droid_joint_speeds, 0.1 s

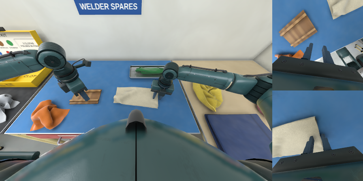R joints 71 41 -87 108 75 -79 77, 420 -128 814, 2 11 -99, -16 -98 -11, 26. L joints 86 66 -85 128 89 -91 17, 354 245 924, 1 0 -100, -71 -70 0, 32. Torso joints 357. Base. Head 0 52. Camera 104 0 1278, 62 0 -78, 0 -100 0

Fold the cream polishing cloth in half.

[0.00, 0.02, 0.00, 0.01, 0.00, 0.01, 0.00, 0.81, 0.01, -0.01, 0.00, 0.01, 0.00, -0.01, 0.02, 0.71, 0.000, 0.000, 0.000, 0.00, 0.00, 0.00]
